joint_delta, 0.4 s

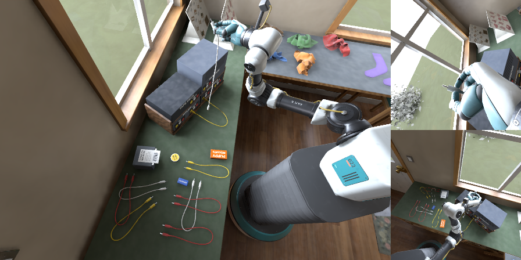R joints 56 48 109 -8 -104 124, 447 -584 645, 92 -37 -14, -39 -88 -25, 1, tips 17 35 106, 19 57 108, 7 45 64, -10 43 56, -22 42 51. Torso joints 366. Base. Camera 658 54 1054, -13 -46 -88, -98 20 3

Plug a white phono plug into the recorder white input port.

R500500500500500500499t501504498i500495498m500500500r500500500l501499500 B500500500
